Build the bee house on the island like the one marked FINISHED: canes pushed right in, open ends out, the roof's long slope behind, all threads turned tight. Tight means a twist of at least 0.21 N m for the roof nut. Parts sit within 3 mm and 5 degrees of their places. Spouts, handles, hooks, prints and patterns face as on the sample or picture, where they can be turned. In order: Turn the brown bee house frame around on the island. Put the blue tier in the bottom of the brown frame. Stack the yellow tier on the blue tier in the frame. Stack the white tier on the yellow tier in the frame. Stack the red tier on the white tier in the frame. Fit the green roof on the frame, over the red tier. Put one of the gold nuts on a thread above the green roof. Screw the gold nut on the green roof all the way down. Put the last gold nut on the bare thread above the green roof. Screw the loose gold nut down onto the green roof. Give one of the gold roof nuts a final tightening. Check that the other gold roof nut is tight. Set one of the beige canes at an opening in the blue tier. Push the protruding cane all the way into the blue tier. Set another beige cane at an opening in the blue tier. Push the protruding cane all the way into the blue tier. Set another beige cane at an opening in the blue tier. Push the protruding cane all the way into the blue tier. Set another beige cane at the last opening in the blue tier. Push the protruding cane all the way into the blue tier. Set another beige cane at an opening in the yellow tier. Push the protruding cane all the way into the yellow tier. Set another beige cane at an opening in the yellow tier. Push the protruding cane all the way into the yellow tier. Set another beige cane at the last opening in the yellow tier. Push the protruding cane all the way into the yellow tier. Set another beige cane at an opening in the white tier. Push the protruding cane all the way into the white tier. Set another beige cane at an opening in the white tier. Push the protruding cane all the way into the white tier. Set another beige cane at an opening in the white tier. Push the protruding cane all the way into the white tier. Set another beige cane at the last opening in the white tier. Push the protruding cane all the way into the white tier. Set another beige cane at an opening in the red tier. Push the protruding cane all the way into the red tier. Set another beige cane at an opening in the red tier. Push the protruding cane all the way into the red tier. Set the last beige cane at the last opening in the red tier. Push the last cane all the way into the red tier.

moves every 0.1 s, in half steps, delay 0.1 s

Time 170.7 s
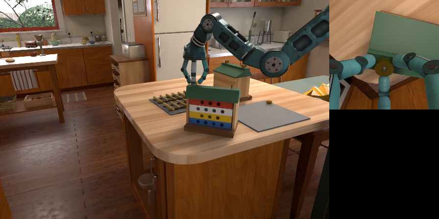C521 R535561491500600500575500434032t500476651i521512651m479512652e599537453

Rt500498501m499501500
Rt500500501i499500501m502499500
R502502500500504500500t500504500i497498500m503498500
R502502500500508500500i496498500
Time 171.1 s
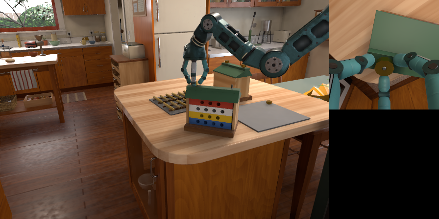C521 R535561490500600500574500433032t500476652i521512652m479512652e599537452

R500500500500510500500t500501500i499499500m501500500
R500500500500516500500t500507497i490494496m509495496
R500500498500552500500t500516493i480488489m520488489
R500500498500590500500t500522489i473484482m527484483
